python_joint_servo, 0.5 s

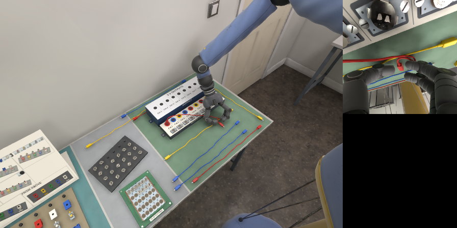R joints 74 74 -120 96 -62 22 -98, 385 -555 21, -43 39 -81, -85 -48 22, 21, tips 0 -22 159, 15 21 160, -15 21 160. Torso joints 897. Base. Camera 494 119 921, 15 -60 -79, -98 -20 -4
arm.servo_j([1.291, 1.288, -2.092, 1.675, -1.088, 0.387, -1.714])
arm.gripper.move(0.021)
arm.move_thumb(0.000, -0.022, 0.159)
arm.move_index(0.015, 0.021, 0.160)
arm.move_middle(-0.015, 0.021, 0.160)
torso.move(0.897)
base.move(0.000, 0.000, 0.000)

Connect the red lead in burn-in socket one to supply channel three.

arm.servo_j([1.281, 1.288, -2.092, 1.688, -1.073, 0.374, -1.712])
arm.move_thumb(0.000, -0.023, 0.159)
arm.move_middle(-0.015, 0.022, 0.160)
